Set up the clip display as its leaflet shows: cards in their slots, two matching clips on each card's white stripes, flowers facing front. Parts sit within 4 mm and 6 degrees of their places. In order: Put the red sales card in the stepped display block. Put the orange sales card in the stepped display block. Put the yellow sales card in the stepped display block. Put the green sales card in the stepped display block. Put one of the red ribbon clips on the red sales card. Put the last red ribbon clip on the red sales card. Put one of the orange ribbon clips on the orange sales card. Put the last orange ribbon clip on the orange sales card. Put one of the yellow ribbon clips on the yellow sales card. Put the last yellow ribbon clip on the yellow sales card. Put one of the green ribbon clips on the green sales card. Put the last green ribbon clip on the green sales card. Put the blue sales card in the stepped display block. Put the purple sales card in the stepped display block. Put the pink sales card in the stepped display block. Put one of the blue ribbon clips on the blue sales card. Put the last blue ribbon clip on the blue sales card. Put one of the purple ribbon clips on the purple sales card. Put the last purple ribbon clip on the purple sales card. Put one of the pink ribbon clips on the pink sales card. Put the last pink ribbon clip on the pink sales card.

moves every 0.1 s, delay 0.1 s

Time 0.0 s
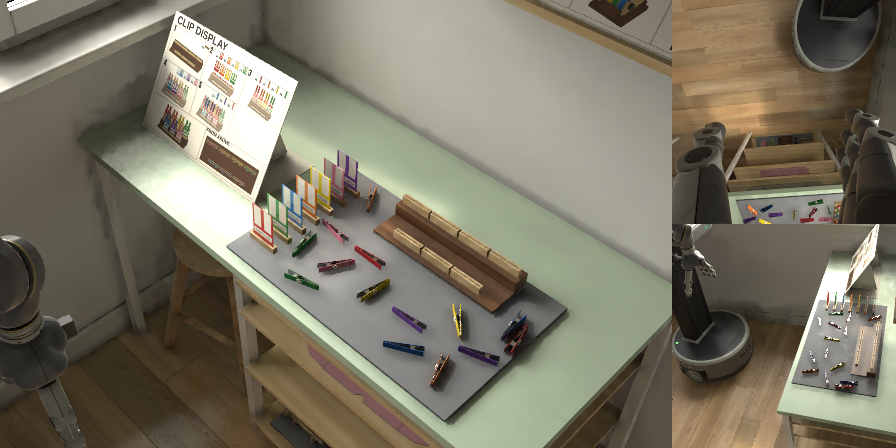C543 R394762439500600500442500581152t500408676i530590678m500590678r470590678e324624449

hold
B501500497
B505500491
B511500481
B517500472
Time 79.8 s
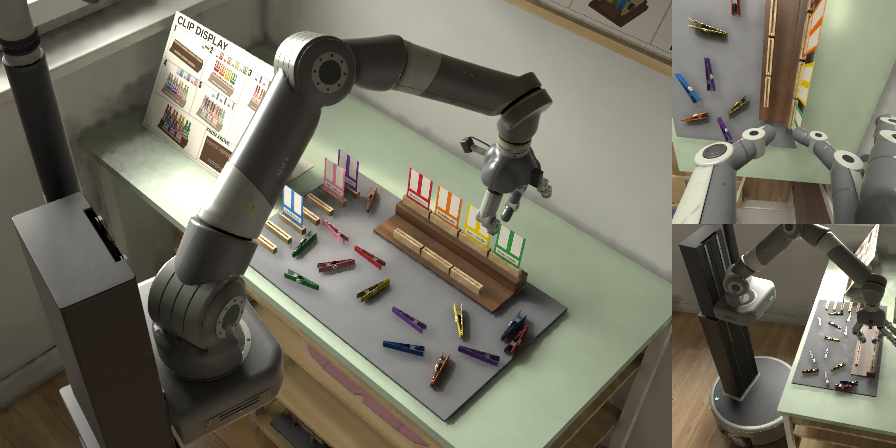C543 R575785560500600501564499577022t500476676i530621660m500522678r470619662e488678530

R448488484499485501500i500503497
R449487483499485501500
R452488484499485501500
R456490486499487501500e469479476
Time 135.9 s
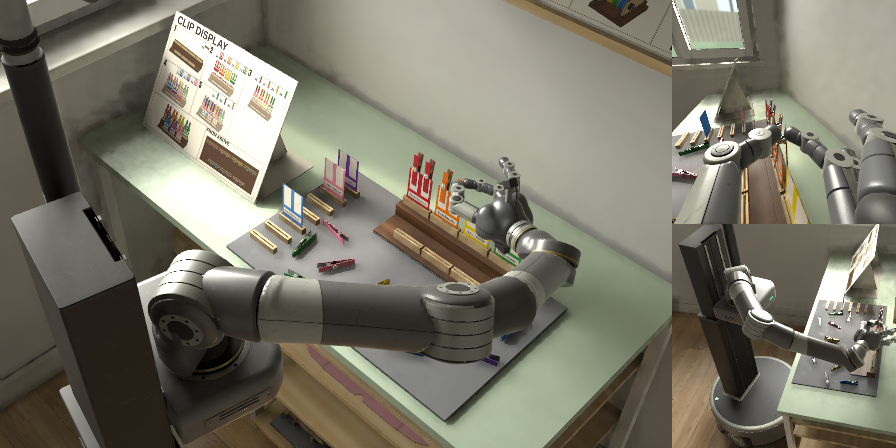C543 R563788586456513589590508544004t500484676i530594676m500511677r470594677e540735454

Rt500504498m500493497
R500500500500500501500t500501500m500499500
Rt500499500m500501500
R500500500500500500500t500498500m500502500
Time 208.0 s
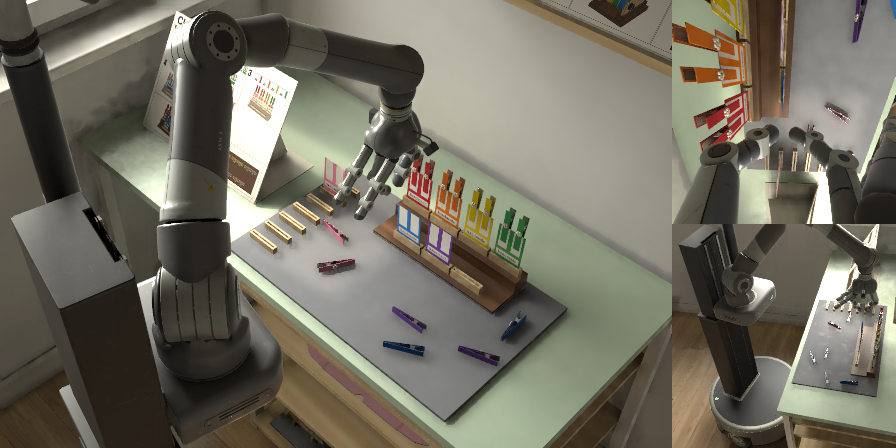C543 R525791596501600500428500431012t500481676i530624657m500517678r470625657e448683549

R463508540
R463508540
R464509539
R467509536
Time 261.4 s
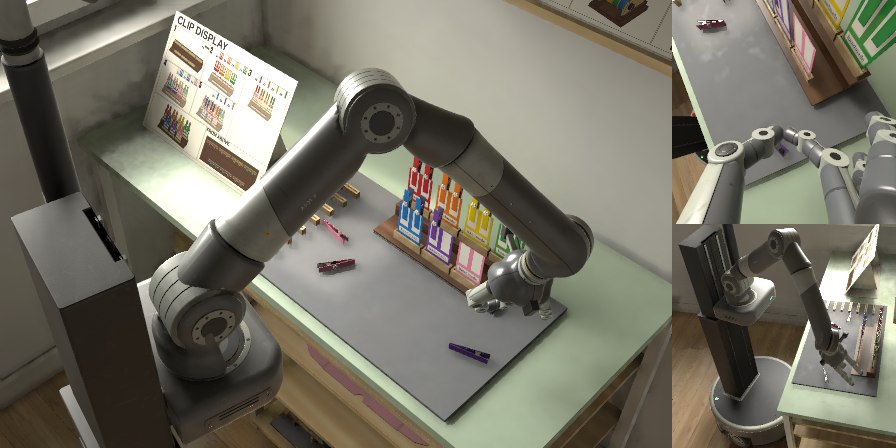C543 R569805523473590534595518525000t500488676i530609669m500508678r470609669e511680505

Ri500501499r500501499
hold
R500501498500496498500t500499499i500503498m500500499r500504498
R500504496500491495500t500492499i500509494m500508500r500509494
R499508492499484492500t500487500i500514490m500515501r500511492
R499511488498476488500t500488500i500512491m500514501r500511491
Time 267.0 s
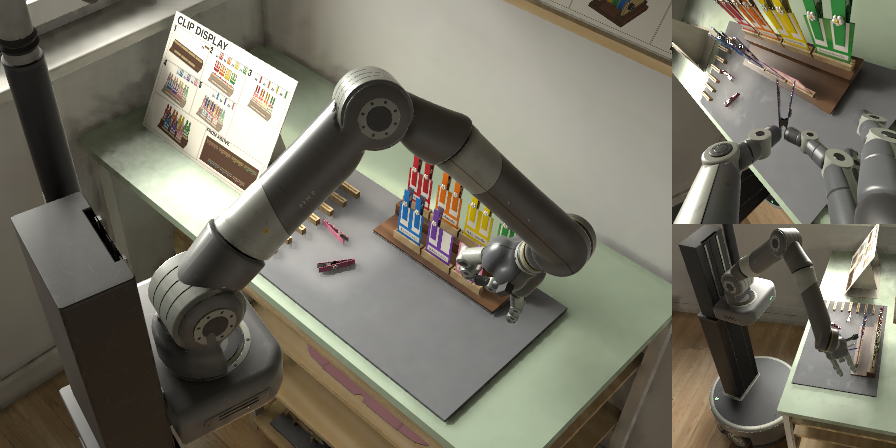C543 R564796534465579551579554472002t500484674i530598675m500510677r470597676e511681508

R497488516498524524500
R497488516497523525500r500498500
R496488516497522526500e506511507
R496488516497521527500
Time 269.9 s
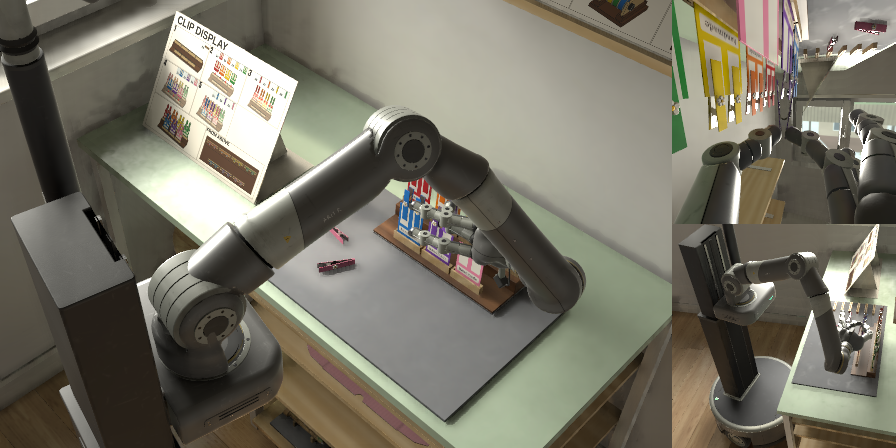C543 R557784566449514585414493450004t500484675i530594676m500511678r470594677e523704517

R500521500
R500521500
R500517500
R500512500500501500500
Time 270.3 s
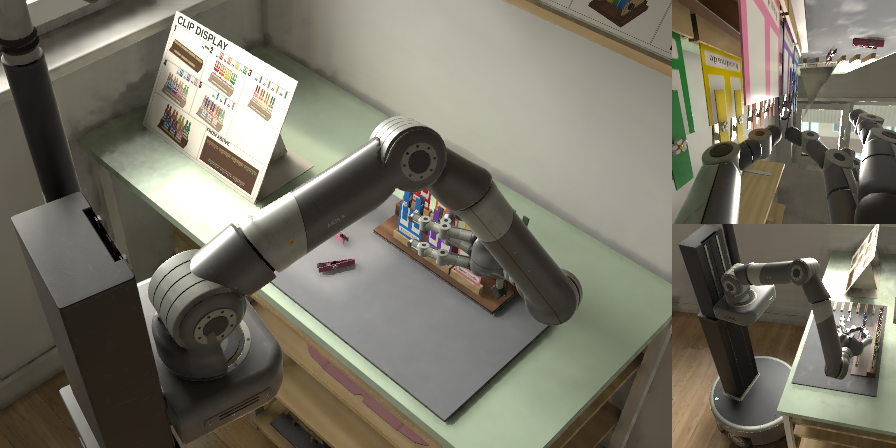C543 R557792566449513585414493450004t500484675i530594676m500511678r470594677e525711517

R500508500
hold
hold
hold
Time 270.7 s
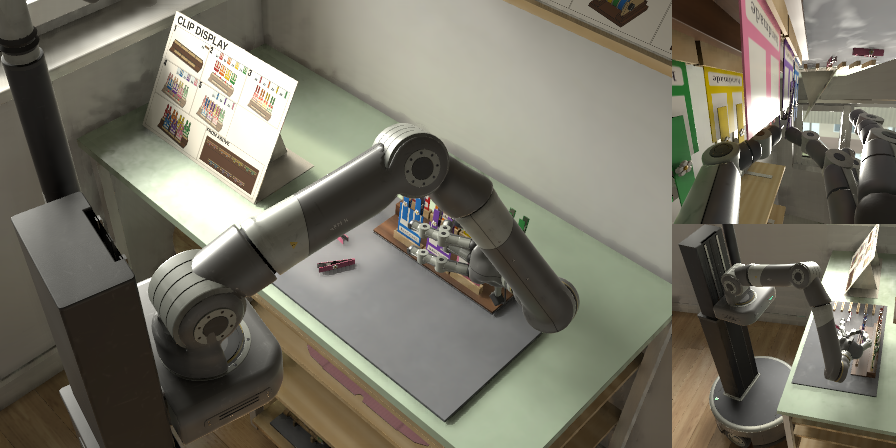C543 R557796566450513586413493450004t500484675i530594676m500511678r470594677e526713518

hold
Rt500506498m500491497
Rt500502499m500497499
Rt500499500m500501500
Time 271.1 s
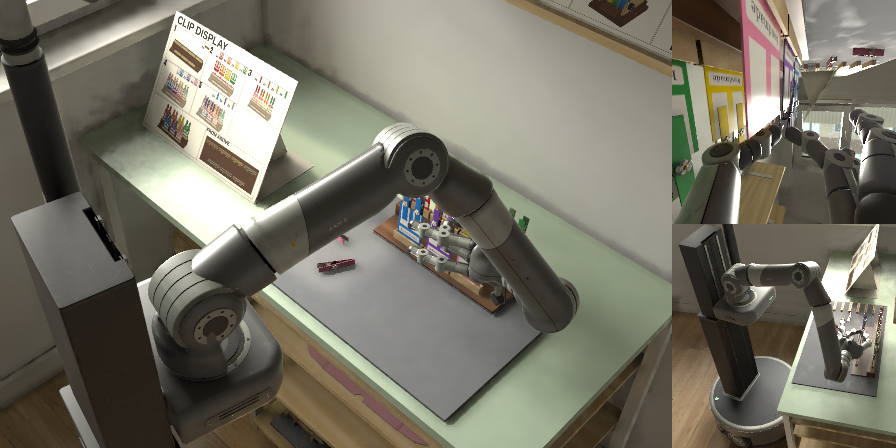C543 R557796566450513586413493450004t500484675i530594676m500512678r470594677e526713518

Rt500498500m500501500
Rt500498500m500501499
Rt500497499m500502499
Rt500492500i500514493m500509499r500515492
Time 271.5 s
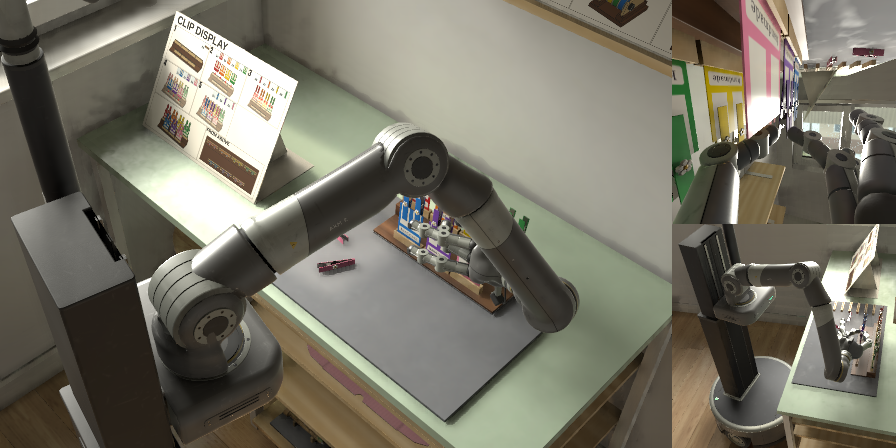C543 R557796566450513586413493450011t500481675i530594676m500515678r470594677e526713518

Rt500493500i500517491m500507500r500519489
R501498499t500497501i500521488r500519488
R502495497i500518488r500516489
R503487495i500512490r500511492
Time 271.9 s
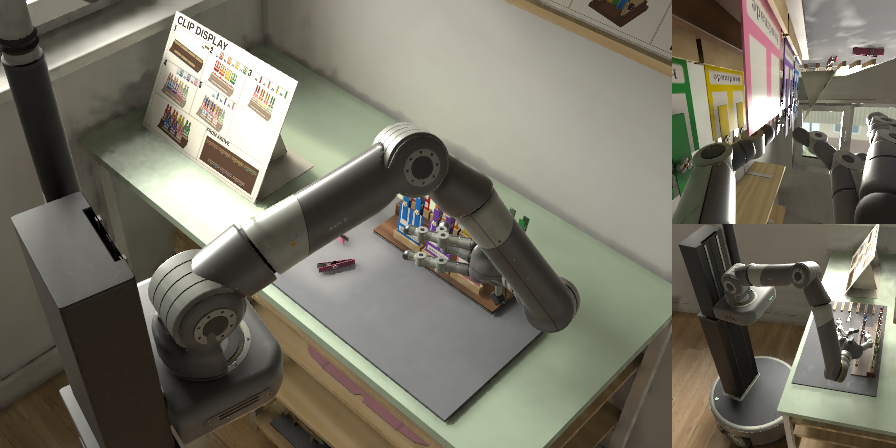C543 R557795566450513586413493450023t500475676i530615665m500522678r470613666e526713518

R503480494i500507494r500508494
R499474496500499497500i500505496r500504496
R493473498499499493500
R485482501497499487500r500501499
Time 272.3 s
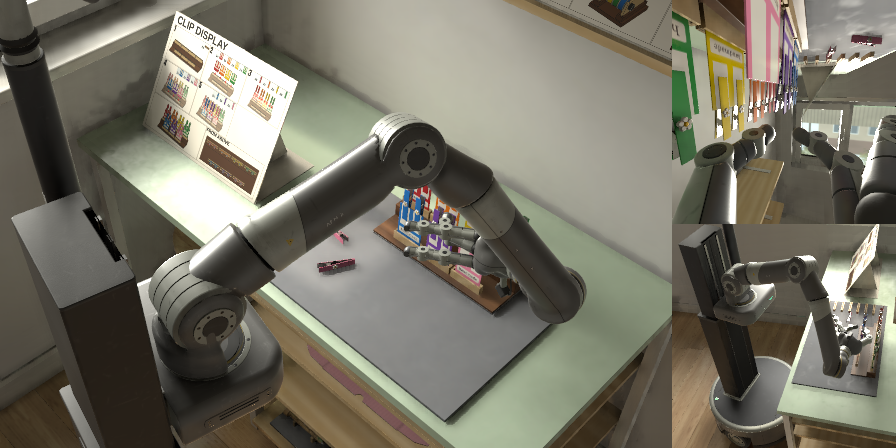C543 R558786564450515585413496450023t500476676i530623659m500522678r470623659e524707515

R477495502495499481500r500503497
R472505503493497477500r500503497
R470510503493495476500r500505496e458475528
R470512503492494476500
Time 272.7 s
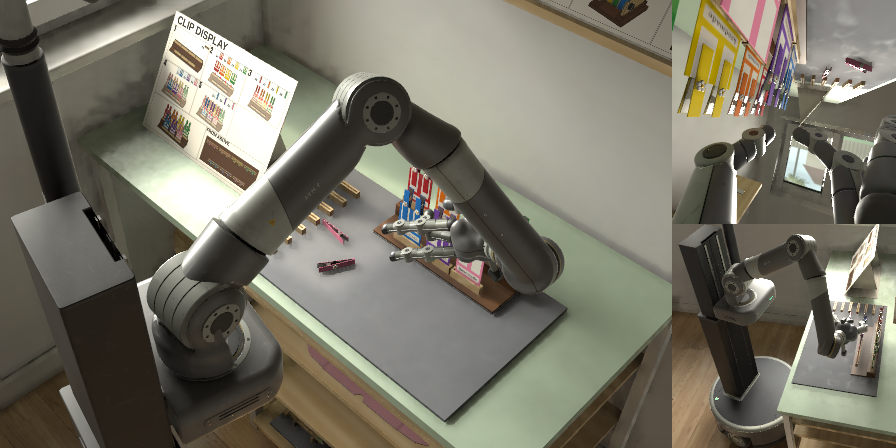C543 R547785564456536582417518447023t500476676i530623658m500522678r470620661e511693523

R470513504491494476500r500505496
R469514504491492476500
R469515504490491477500
R470516504489490477500
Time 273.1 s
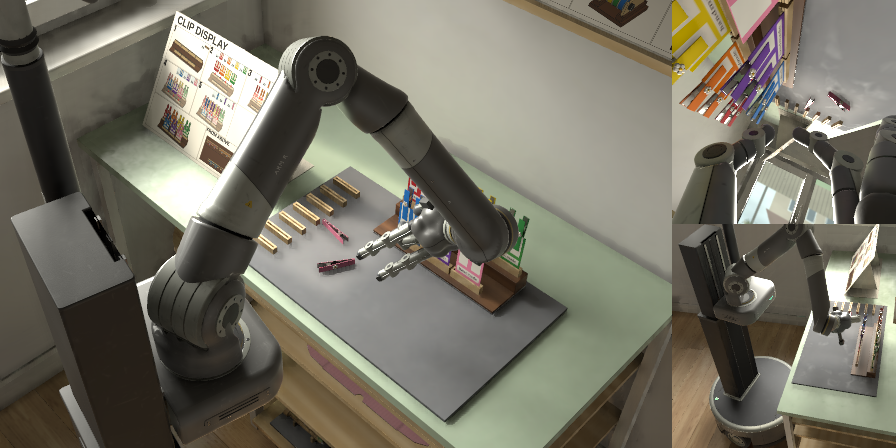C543 R534792566466561572434538436023t500476676i530623658m500522678r470624657e491683534

R469515504489489478500
R469515504489489479500
R469516504488488480500e447485501
R468516504487487481500e450483494
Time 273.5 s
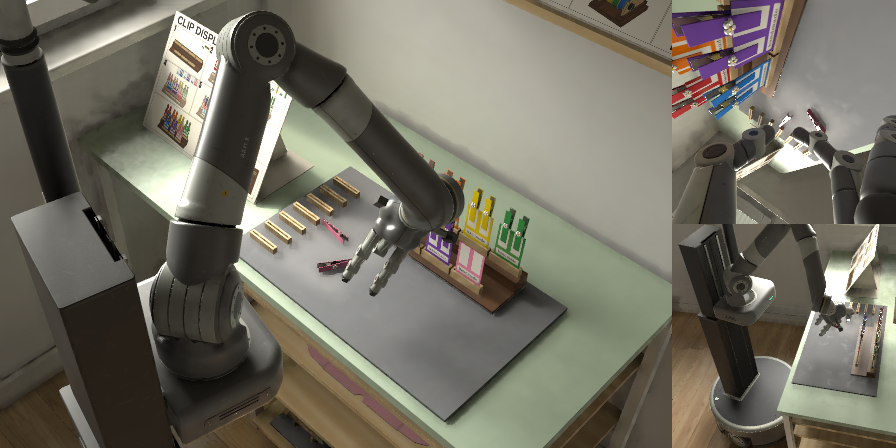C543 R521799567479580555460545420023t500476676i530623658m500522678r470625657e467677540

R469516504486487481500e452485492
R469517504485486482500e450493496
R469517505485485483500
R469517505484485484500
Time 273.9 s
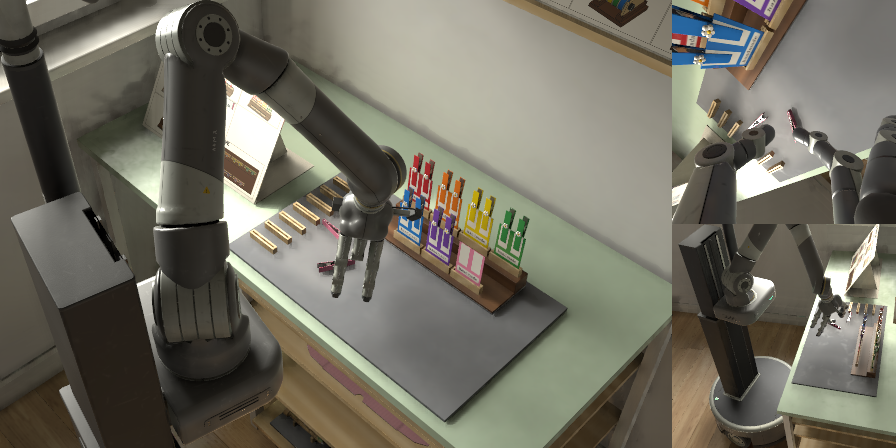C543 R508807568493594534490533406023t500476676i530623658m500522678r470625657e447671538

R468517505484485485500
R470517505484485487500
R473515505485486489500
R480511503488490492500
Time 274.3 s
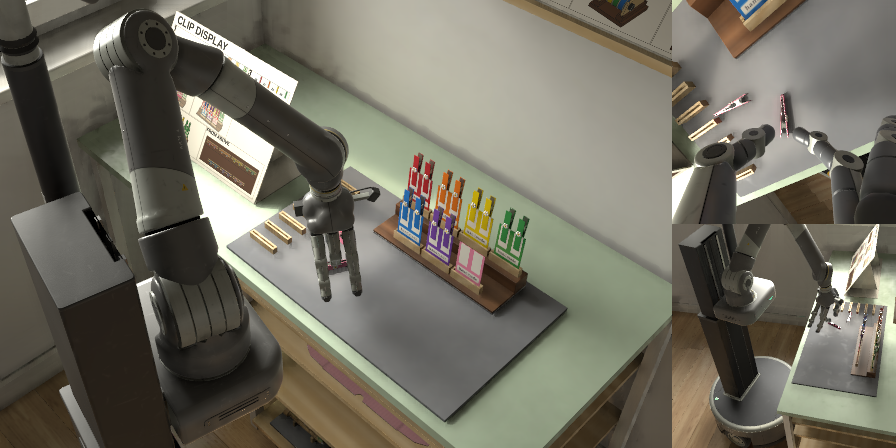C543 R495814570508599511517510402023t500476676i530623658m500522678r470625657e423677540

R488507502492494496500
R494504500496497498500
R498502500
R499501500500499500500
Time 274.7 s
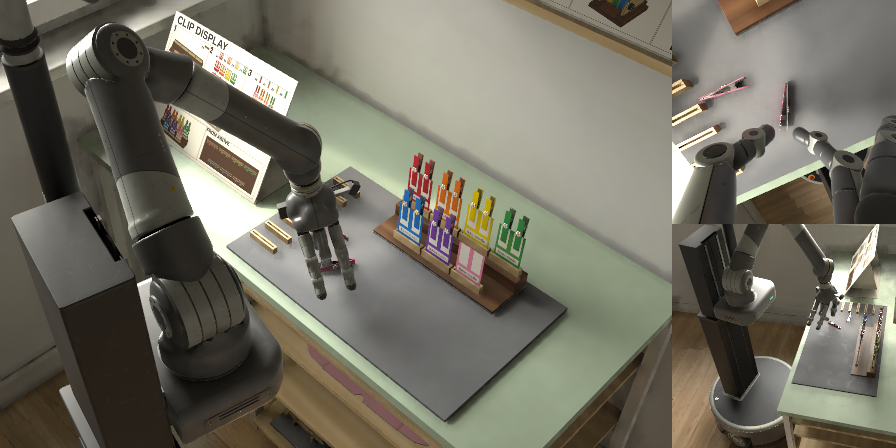C543 R490817570514599502526498403023t500476676i530623658m500522678r470625657e410684542

hold
hold
hold
R500503500
R501507500500501500500
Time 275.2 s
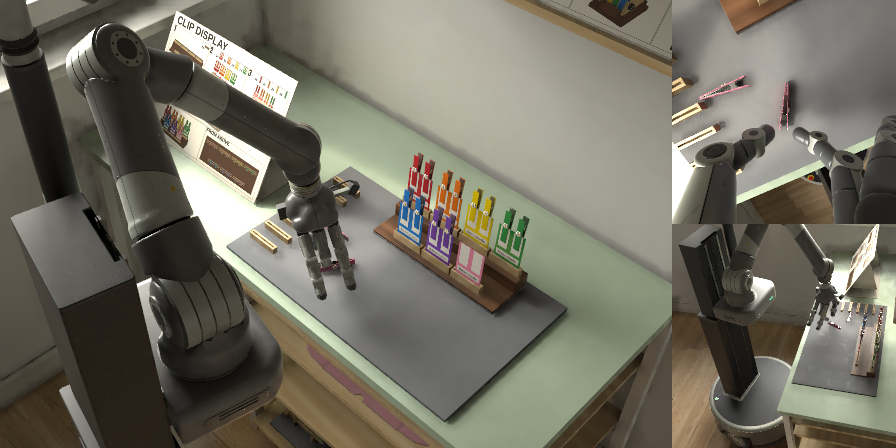C543 R490817570514599502527498404023t500476676i530623658m500522678r470625657e410685542

R501511499
R501514499500501500500
R501514499
R501511500500501500500
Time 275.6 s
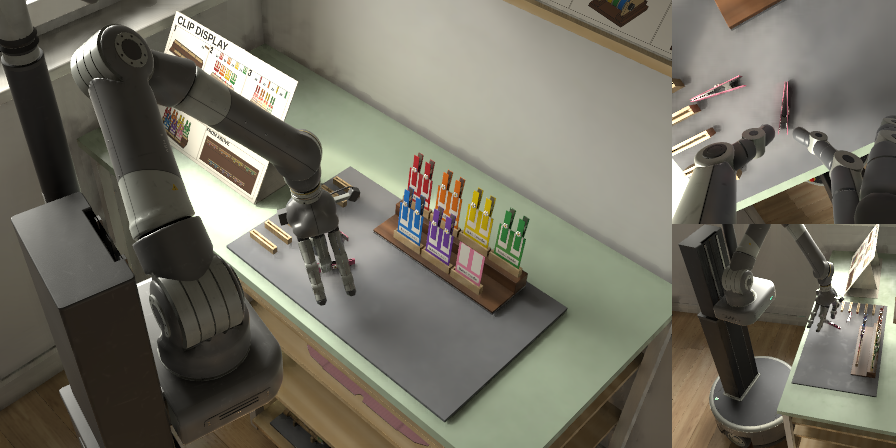C543 R490822570514599502525498403023t500476676i530623658m500522678r470625657e411687545

R500507500
R500505500
hold
Rt500499500
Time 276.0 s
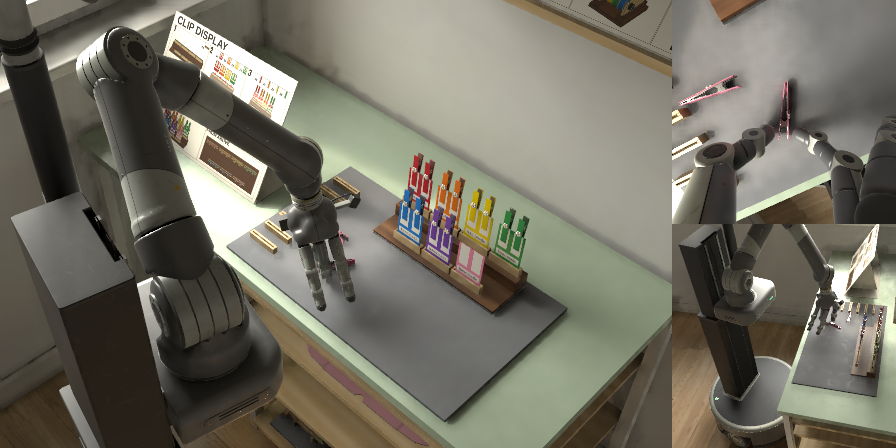C543 R490826570514599502524498403023t500476676i530623658m500522678r470625657e412689547

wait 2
Rt500504500m500496500
hold
Rm500496500
Rt500505500m500496500
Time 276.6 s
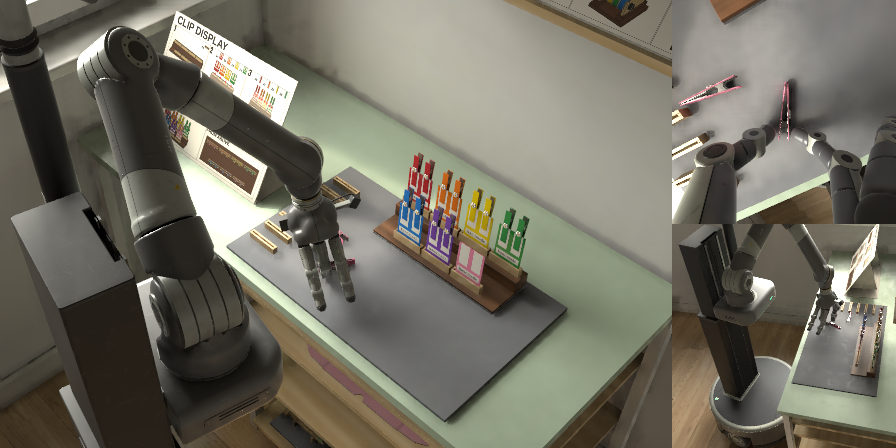C543 R490826571514599502524499403019t500477676i530623658m500519678r470625657e413689547

Rt500505500m500496500
Rt500505500m500496500
Rt500506500m500495500
Rm500500501
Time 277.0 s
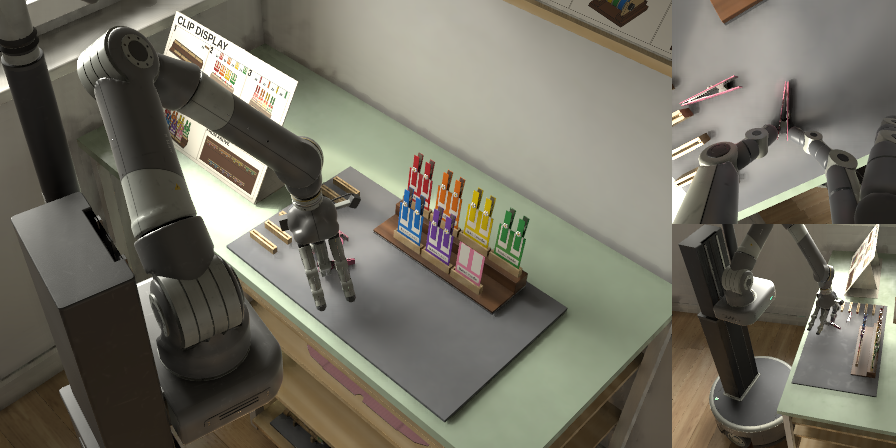C543 R490826571514599502524499403013t500480676i530623658m500515678r470625657e413689547

R500499498t500508497i500500499m500490496r500498502
R501497498t500515493i500497503m500478489r500494505
R502490499500500501500t500520490i500493506m500468482r500493506
R504484499502502501500i500492506m500471484r500493506
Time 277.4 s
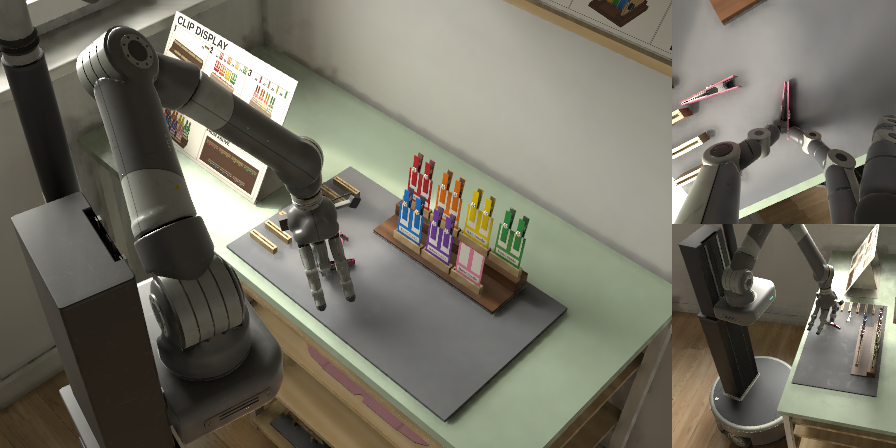C543 R491825570514599502524498403007t500483676i530620661m500513678r470623659e412689546

R510478498506506503500t500514494i500491507m500480490r500492506
R518474496510509506500t500508497i500492506m500488495r500492506e526474488
R526473494513512509500i500493505m500487495r500492506e540470487
R532472493516515511500i500497502r500492505e551469485
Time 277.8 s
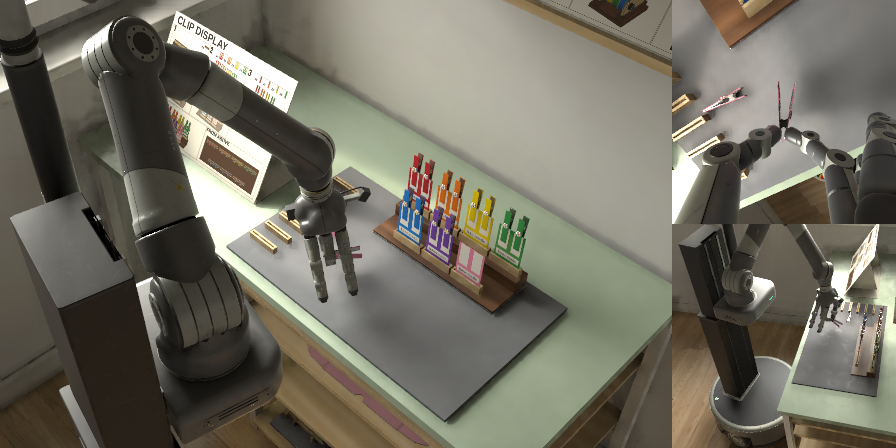C543 R495816569510599510516508402003t500484675i530611668m500511676r470613666e419680542

R534472492517516513500t500508497i500499501m500488495r500494504
R534472492516516514500t500509497m500486495r500497502
R534473493515516515500t500508497m500488495r500497502
R533473493515515516500t500509496m500486494r500498501
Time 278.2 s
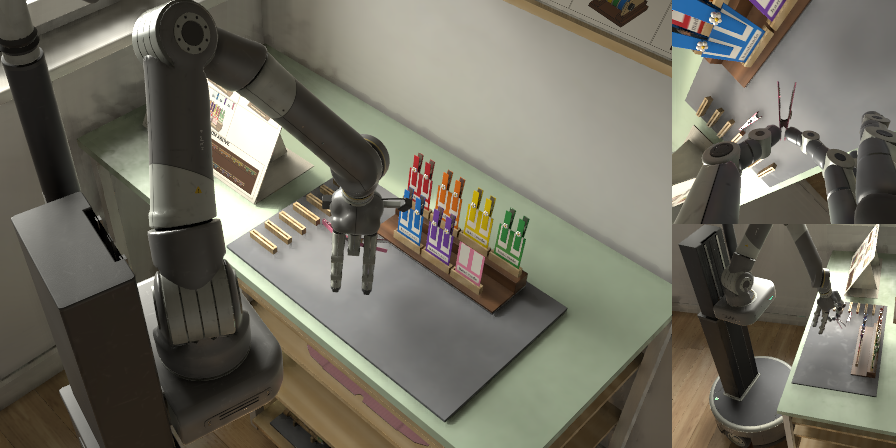C543 R509803567497594533489532406004t500484675i530607671m500511677r470606671e441669535

R533473493514515518500t500511495m500484492r500499500
R534473493514514519500t500513495m500481491
R534474493513513520500t500515493m500478489r500498501
R534474493513512521500t500517492m500475487r500496502
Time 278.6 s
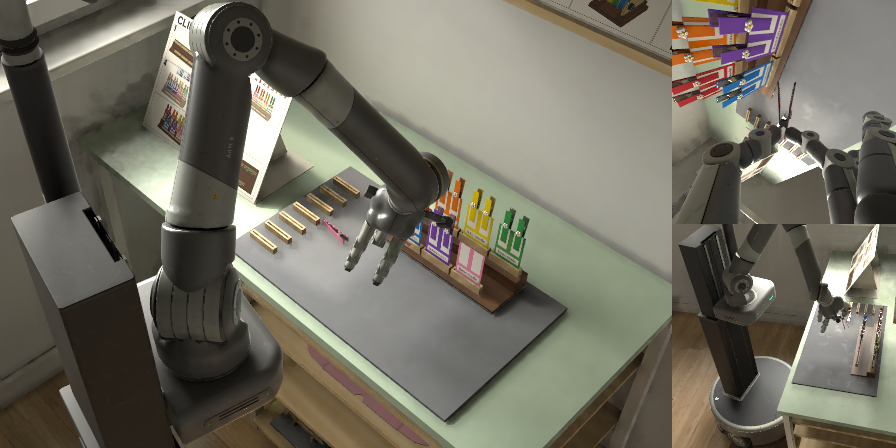C543 R523791564484582555458545421004t500484675i530608670m500511677r470604672e463666529

R533474493512511521500t500519491m500472485
R533475494512510522500r500497502
R532478495511509523500r500497501
R533482494511508524500
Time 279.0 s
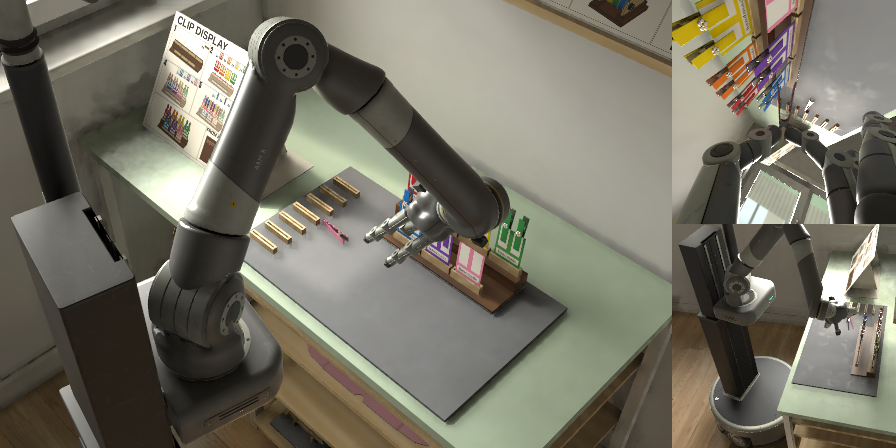C543 R538779562472563572432540439003t500485675i530608670m500511677r470600674e483671525

R533490494510507525500
R533498494510506525500r500497501
R532508495509505525500
R531516495509504525500
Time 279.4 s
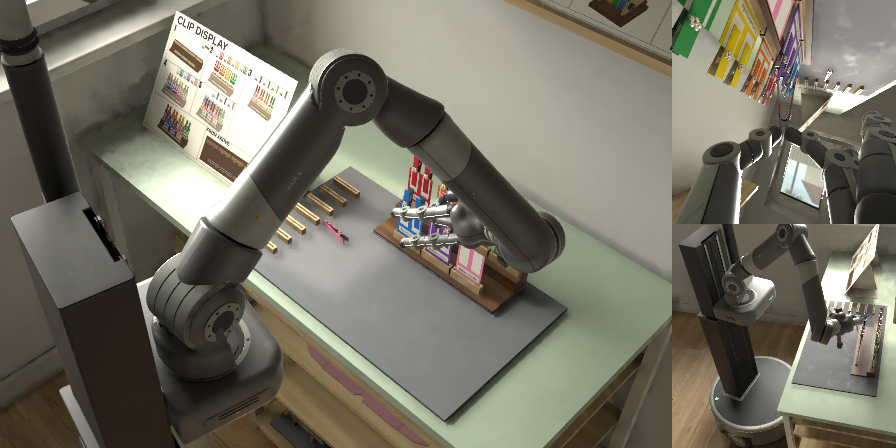C543 R552773559462540584415519452003t500485675i530608670m500511677r470597675e505682518

R526521496508502522500
R520522497506501517500
R511517499504501510500
R504511500
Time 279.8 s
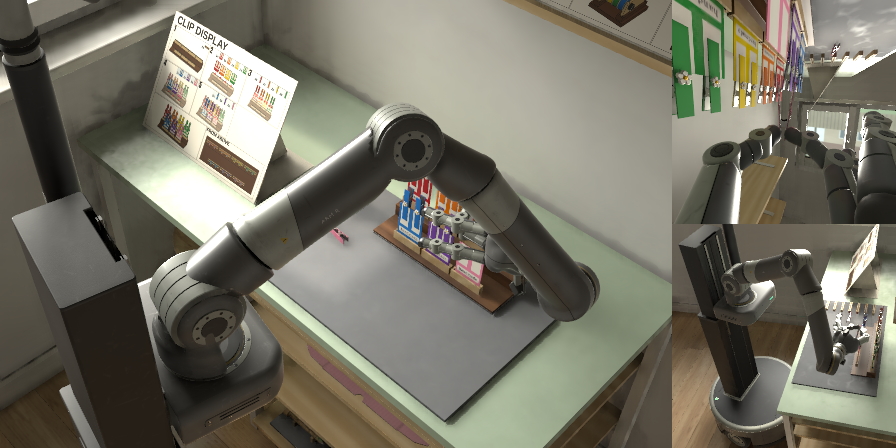C543 R564780557456517588410496456003t500485675i530608670m500511677r470595676e524700510

R500506501500501501500t500516493i500499500m500476488r500499501
Rt500511496i500499501m500484493r500497501
Rt500507497i500497502m500489495
Ri500496502r500499500
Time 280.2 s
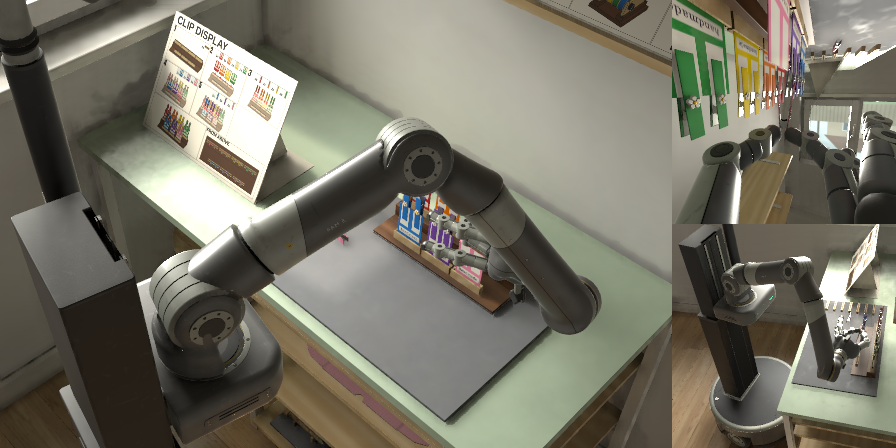C543 R565783557456514589410493457003t500484675i530607671m500511677r470594677e526704509

Ri500499501
Ri500500499r500502499
R500501500i500499500
R500505500
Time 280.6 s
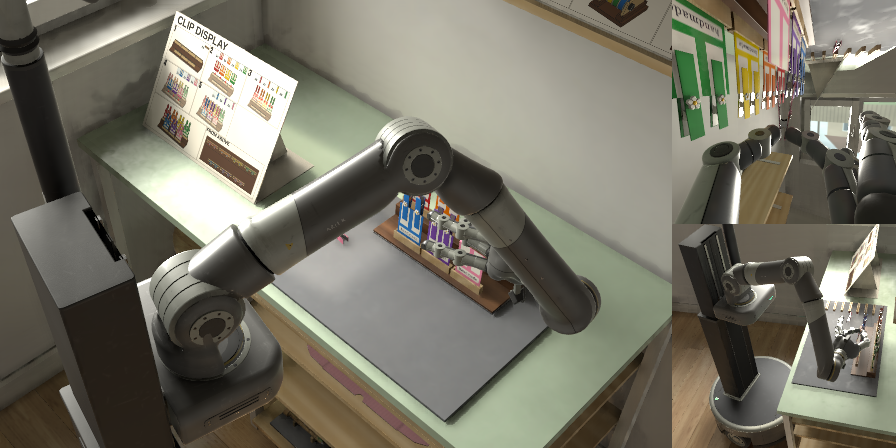C543 R565783557456514589410493457004t500484675i530604672m500511677r470593676e526704509

R500510500i500495502
R500517501
R500521501i500495502
R500521500500499500500i500495502
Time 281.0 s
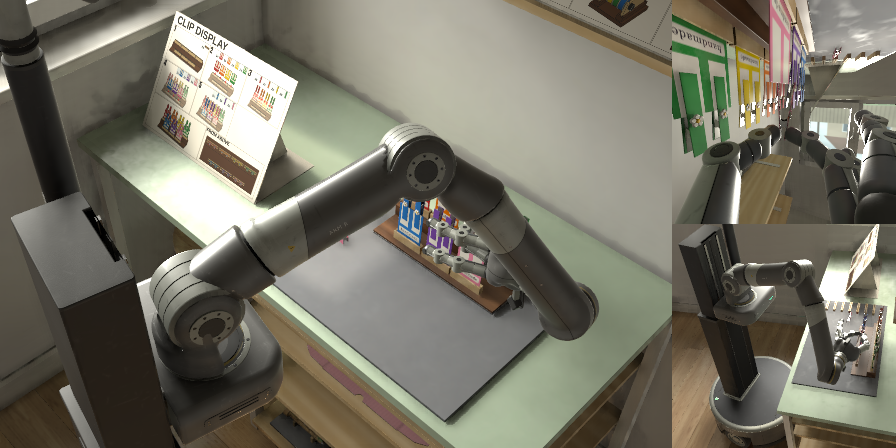C543 R565789557456514589410493456004t500484675i530599674m500511677r470594676e528707509

R501517499
R500513499
R500508500
hold
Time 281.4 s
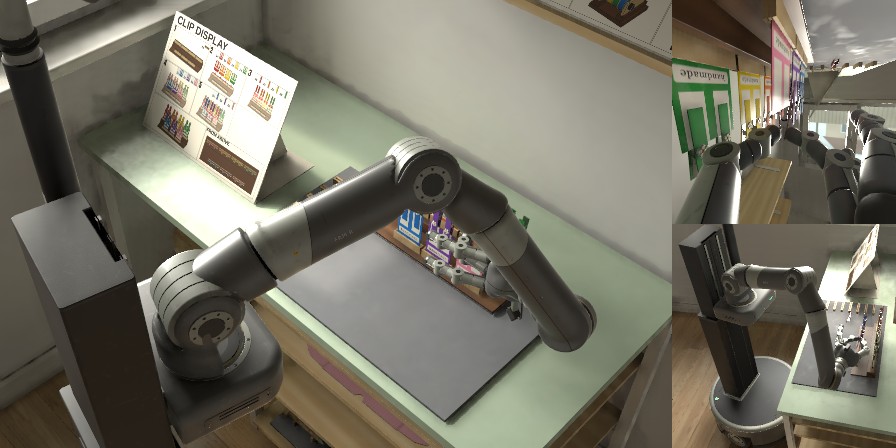C543 R565796557455514588411493456004t500484675i530595676m500511677r470594676e530714509

R500500500
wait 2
R500500500t500506498m500491497
Rt500502499m500497499
Rt500499500m500501500
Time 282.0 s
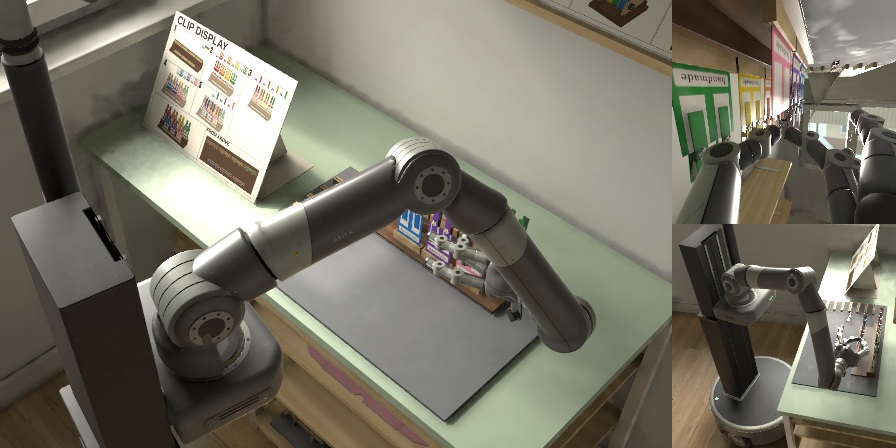C543 R565796557455514588411493456004t500484675i530595676m500511677r470594676e530714509

Rt500498500m500501500
Rt500498500m500501499
Rt500497499m500503499
Rt500495500i500514493m500507500r500514493
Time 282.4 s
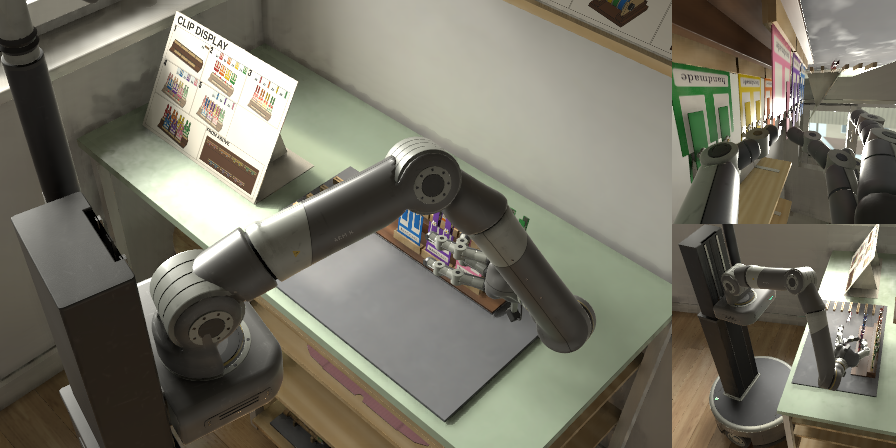C543 R565796557455514588411493456010t500481676i530595676m500514678r470594676e530714509

Ri500517491m500507501r500520489
R501498499i500517490m500505501
R502495497t500498500i500516489r500515490
R502487495i500513490r500512491
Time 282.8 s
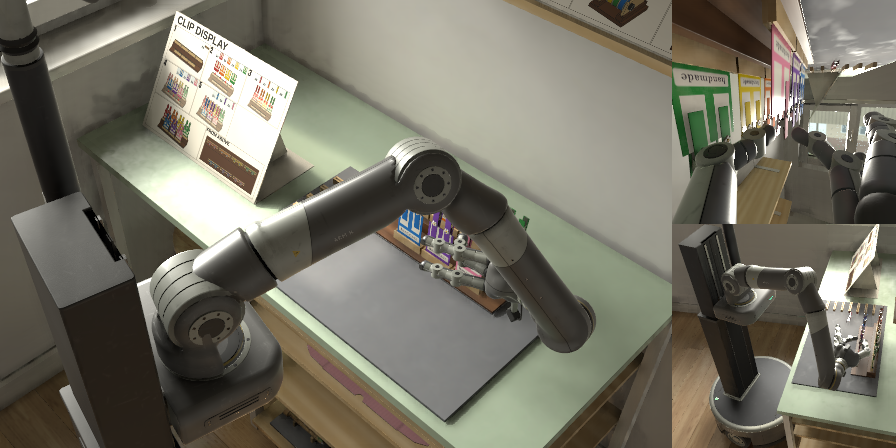C543 R565796557455514588411493456021t500477676i530610668m500521678r470611667e530714509

R502480494500500499500i500509493m500501500r500509493
R498474497501499494500r500505495
R494472502502498488500i500502498e485472505
R488477507502496480500
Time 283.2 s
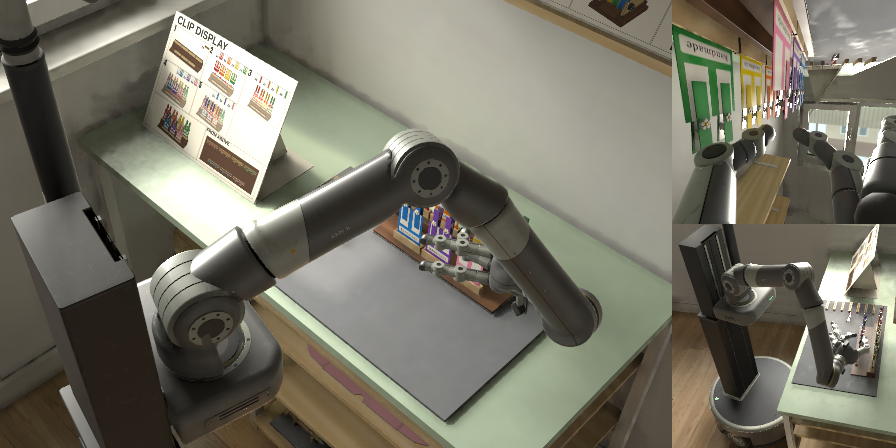C543 R566788555456515588410497456023t500476676i530624658m500522678r470623658e528707507

R483485510503494473500i500501499
R480490511503492469500i500504496r500501500
R479491511503490468500i500504496
R479491512503489468500
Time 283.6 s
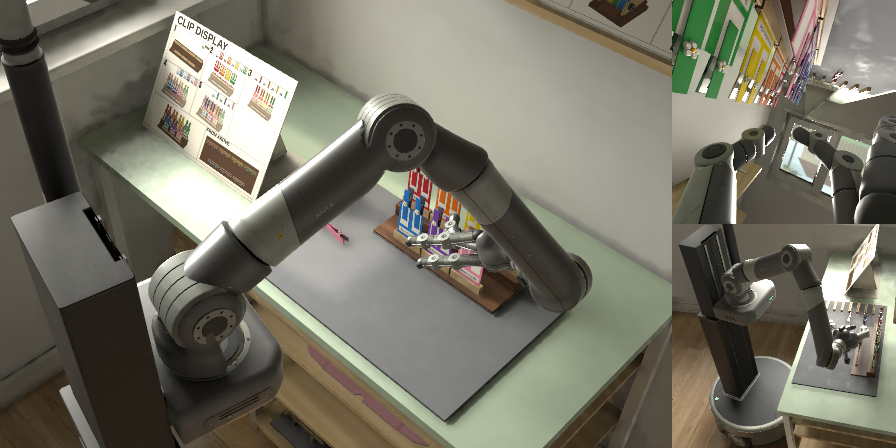C543 R559781559457528586420532449023t500476676i530622659m500522678r470625656e518693512

R479492512502488469500
R479492512502486470500i500503497
R479492512502485470500
R479492512501484470500
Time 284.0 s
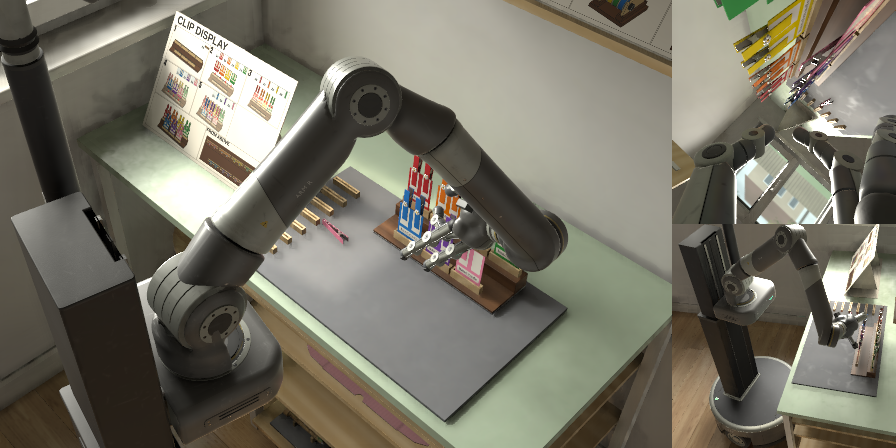C543 R550777564459545579455566440023t500476676i530621660m500522678r470625657e505680515

R478491512501482471500
R479491512501481472500i500503497
R479493512500481473500
R478493512500479474500
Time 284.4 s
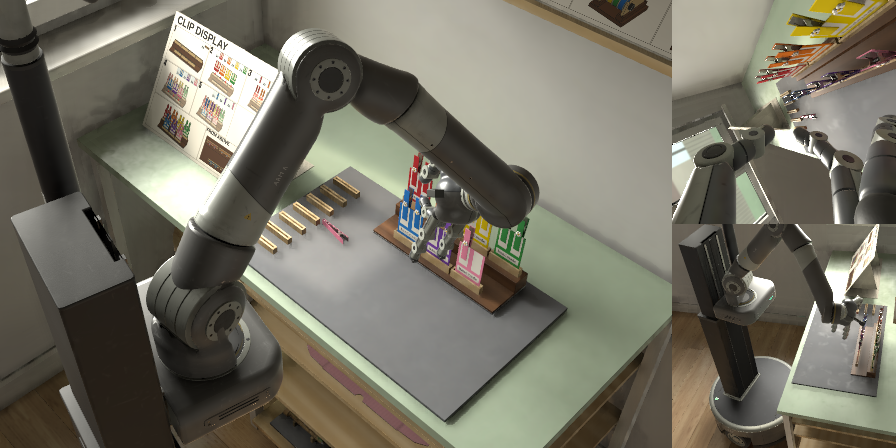C543 R541774569464561571505577436023t500476676i530621660m500522678r470625657e490668514

R478494513499478474500i500503497
R479498513499477475500
R479501513499476476500i500503497
R479505512498475478500i500503497e478493500
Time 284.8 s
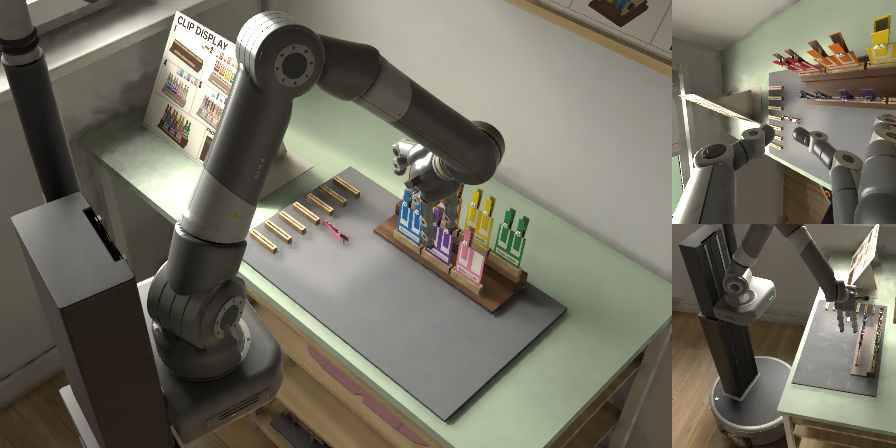C543 R531772575469575559555564447023t500476676i530619662m500522678r470625657e477661511

R479508512498474478500i500503497
R478510513497474479500i500507494
R478510513496473481500
R479511513496472482500i500508493
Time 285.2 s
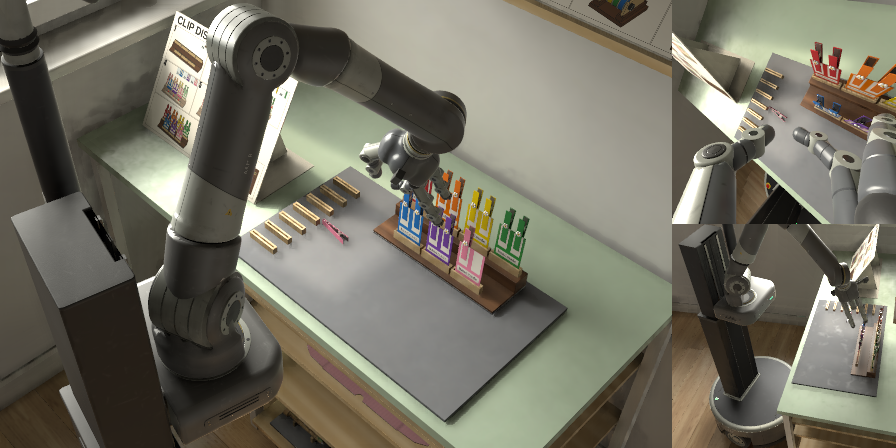C543 R522776580476586545589539474023t500476676i530618663m500522678r470625657e469658511

R479511513496471483500i500503497
R478512512495471484500
R478515512495471485500
R480522512494471487500
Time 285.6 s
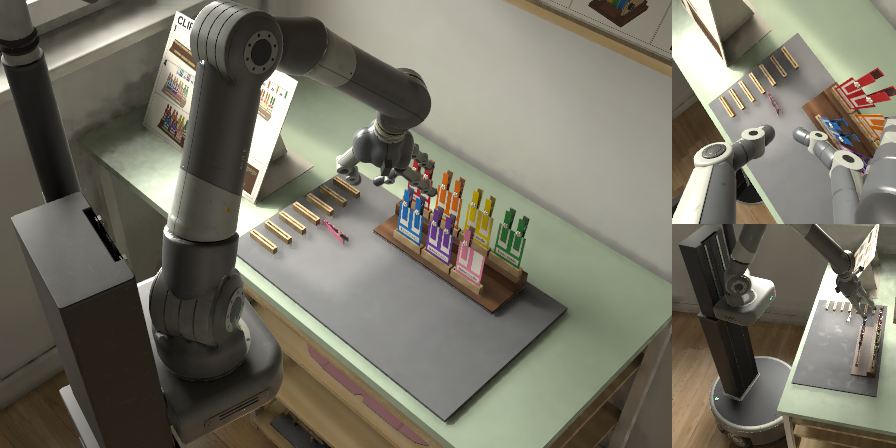C543 R513781585483594530598513515023t500476676i530625657m500522678r470625657e463658514

R482531512494473489500
R485541510495478491500
R488549506496484494500
R492550503497489496500e504522531
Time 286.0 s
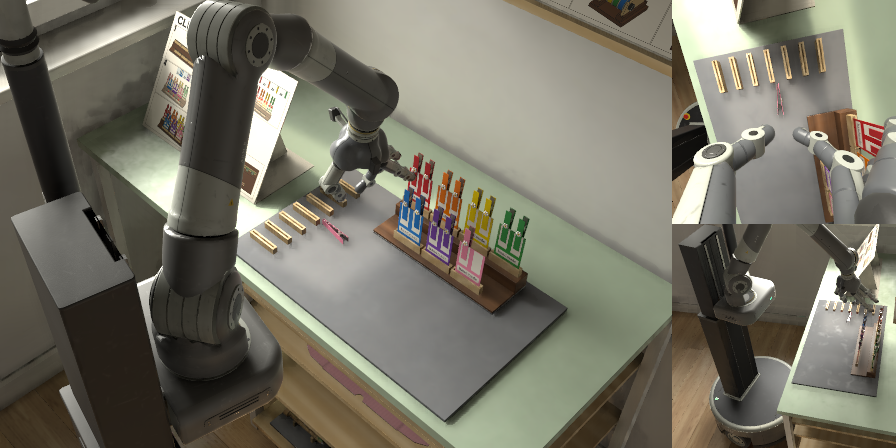C543 R505795590490598516585500553023t500476676i530625657m500522678r470625657e462662523

R495546502499493498500e505522528
R497534501500497499500e506516519
R499520500500499499500e505509510
R500509500
